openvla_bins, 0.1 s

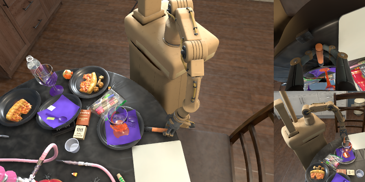R 141 186 962, -31 59 74, -15 74 -65, 14, tips 0 -14 121, 10 14 123, -10 15 122. Camera 923, -3 -56 -83

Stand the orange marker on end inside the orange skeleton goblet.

132 124 122 128 128 128 0 128 126 129 128 129 129 128 129 129
